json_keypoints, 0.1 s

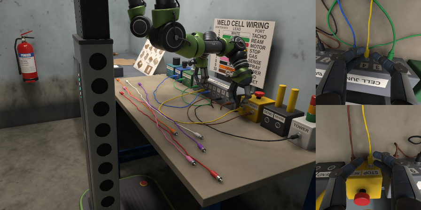R 450 -247 80, 0 0 -100, -5 100 0, 22, tips 0 -20 146, 12 19 147, -12 19 147. L 452 59 79, 0 -10 -99, -2 99 -10, 15, tips 0 17 144, 12 -15 146, -12 -15 146. Base. Camera -262 -988 436, 38 85 -37, 92 -40 2
{"right": {"points": [449.8, -247.4, 199.6, 451.0, -268.3, 79.6, 448.9, -226.5, 79.6], "thumb": [0.0, -20.1, 145.9], "index": [11.5, 18.9, 146.7], "middle": [-11.5, 18.8, 146.8]}, "left": {"points": [452.2, 71.3, 198.8, 452.2, 76.4, 77.6, 452.8, 41.4, 81.2], "thumb": [0.0, 17.4, 144.2], "index": [11.5, -14.9, 146.1], "middle": [-11.5, -14.9, 145.8]}, "base": [0.0, 0.0, 0.000]}

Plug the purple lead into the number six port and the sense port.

{"right": {"points": [416.2, -264.3, 203.9, 413.3, -284.8, 83.9, 419.3, -243.7, 84.0], "thumb": [0.0, -20.5, 145.6], "index": [11.5, 19.4, 147.3], "middle": [-11.5, 18.4, 146.6]}, "left": {"points": [422.8, 107.9, 203.4, 420.9, 115.7, 82.1, 428.1, 77.9, 85.7], "thumb": [0.0, 18.3, 144.9], "index": [11.5, -17.1, 146.1], "middle": [-11.5, -17.2, 145.8]}, "base": [0.2, 0.0, 0.000]}
